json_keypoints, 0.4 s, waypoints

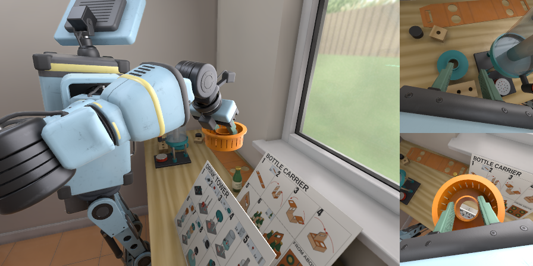R 282 -441 415, 59 25 -77, 40 -92 1, 46. L 395 292 184, 49 -42 -77, -64 -77 1, 51. Base. Camera -50 -870 641, 46 79 -40, 86 -51 -1
{"right": {"points": [211.2, -471.3, 507.7, 268.6, -411.3, 415.0, 294.9, -471.4, 415.6]}, "left": {"points": [336.2, 342.3, 276.1, 371.8, 264.8, 184.4, 417.7, 319.6, 183.7]}, "base": [0.0, 0.0, 0.000]}

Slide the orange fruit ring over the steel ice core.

{"right": {"points": [279.6, -343.5, 515.1, 329.7, -279.0, 422.9, 359.7, -326.0, 423.2]}, "left": {"points": [336.4, 342.4, 276.4, 372.1, 264.8, 184.8, 417.9, 319.6, 184.2]}}
